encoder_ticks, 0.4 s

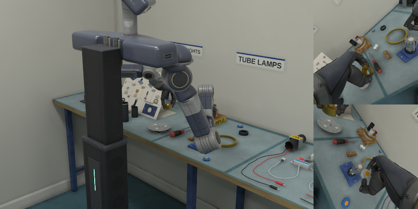R joints 32 27 -64 102 21 -76 9, 472 -43 150, -1 0 -100, 86 51 -1, 18, tips 16 23 107, 17 69 107, 6 45 63, -10 43 56, -22 42 50. L joints 66 67 -100 118 36 -68 55, 454 199 200, 0 0 -100, -100 7 0, 32, tips 16 -22 124, 24 -69 125, 7 -70 125, -10 -43 56, -22 -42 51. Torso joints 681. Base. Camera -964 -1192 858, 66 69 -31, 72 -69 0
2413,2357,1318,3205,2285,1182,2150,18,16,23,107,17,69,107,6,45,63,-10,43,56,-22,42,50,2803,2814,905,3389,2452,1272,2671,32,16,-22,124,24,-69,125,7,-70,125,-10,-43,56,-22,-42,51,681,0,0,2048

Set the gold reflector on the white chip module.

2310,2400,1337,3092,2270,1261,2203,4,16,27,105,18,62,105,6,45,63,-10,43,55,-21,42,50,2804,2814,904,3392,2451,1271,2671,17,17,-44,118,22,-58,122,6,-59,122,-10,-43,55,-22,-42,51,681,0,0,2048
